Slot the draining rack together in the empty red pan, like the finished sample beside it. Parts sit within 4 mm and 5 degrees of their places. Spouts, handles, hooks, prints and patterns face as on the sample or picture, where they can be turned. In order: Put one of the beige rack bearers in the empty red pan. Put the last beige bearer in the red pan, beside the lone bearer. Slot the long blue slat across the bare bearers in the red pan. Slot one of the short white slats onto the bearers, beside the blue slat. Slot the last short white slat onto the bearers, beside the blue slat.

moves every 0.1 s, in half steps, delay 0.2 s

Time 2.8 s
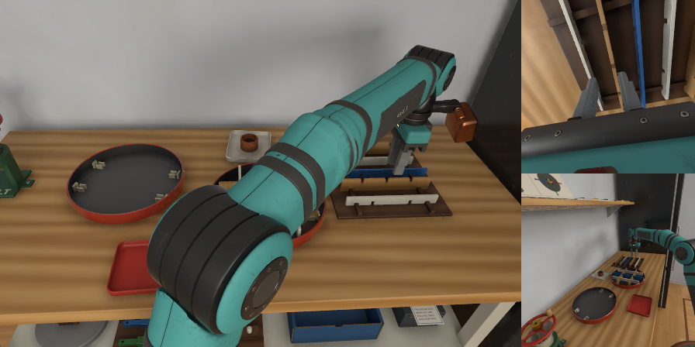C539 R582632412500600500493500600030

hold
hold
R496496498
R496494498
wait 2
R498496497
hold
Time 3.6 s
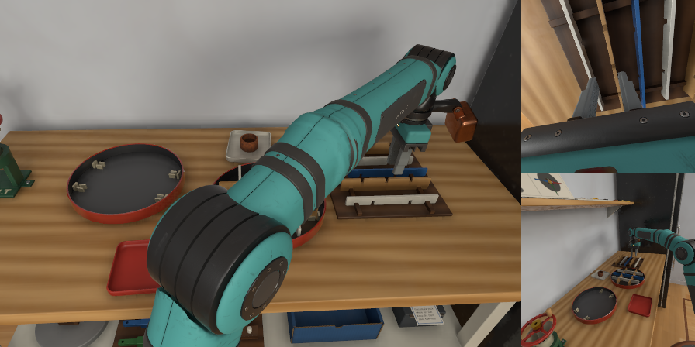C539 R582631412500600500493500600030

hold
R495510503
R494524509
R493546511
R493558511
R495560508
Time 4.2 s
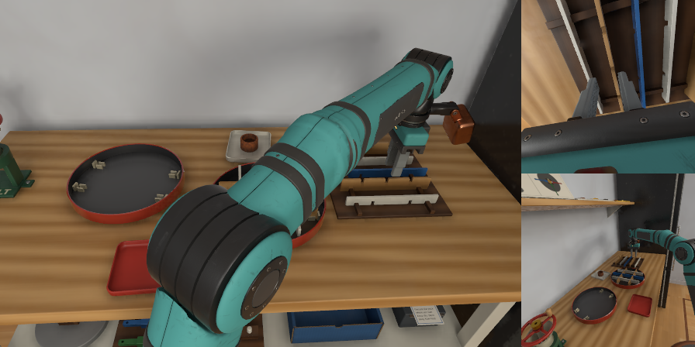C539 R582634413500600500493500600030

R495552503502500499486
R497538499
R498524497
R499510498
